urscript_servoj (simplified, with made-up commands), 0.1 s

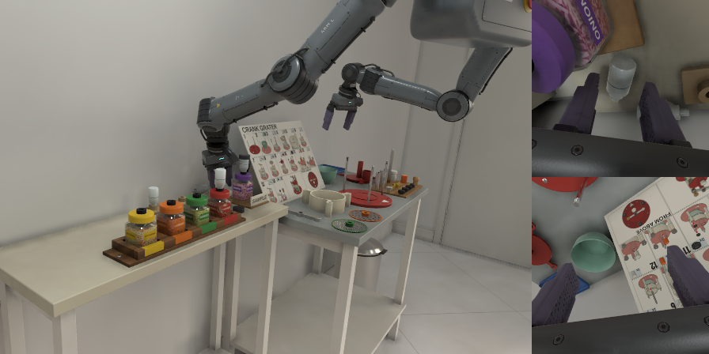R joints 17 0 -24 92 2 -93 22, 545 -85 1051, 28 0 -96, 0 100 0, 94. L joints 21 25 4 46 -55 -43 32, 521 405 866, 23 -23 -95, 11 97 -20, 44. Torso joints 647. Base. Camera -638 964 1220, 82 -52 -24, -52 -85 7
right: servoj([0.2943, -0.0057, -0.4218, 1.6031, 0.0332, -1.6181, 0.3881])
right: rq_move(0)
left: servoj([0.3669, 0.4344, 0.0692, 0.8090, -0.9588, -0.7450, 0.5598])
left: rq_move(134)
set_torso([0.647])
set_base([0.000, 0.000, 0.0000])

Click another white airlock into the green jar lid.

left: servoj([0.4092, 0.4189, 0.0349, 0.7053, -0.8866, -0.7041, 0.4893])
